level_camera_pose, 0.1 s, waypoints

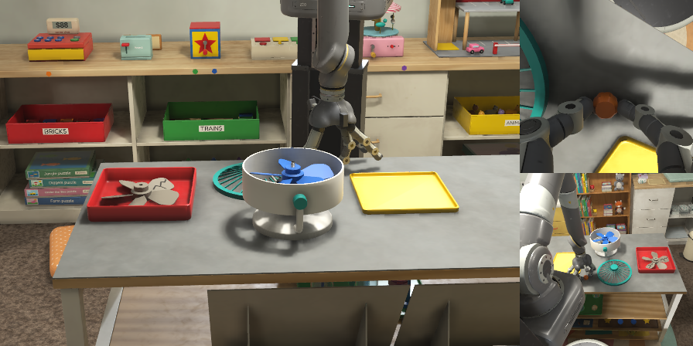R 174 723 1824, 0 100 0, 90 0 44, 28, tips 0 -28 176, 30 124 157, 0 23 179, -30 124 157. Base. Camera 747, 0 38 93, 100 1 0
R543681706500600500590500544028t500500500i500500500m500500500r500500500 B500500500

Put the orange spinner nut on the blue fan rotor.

R544681706500600500590500544013t500504498i500498502m500494497r500498502 B500500499
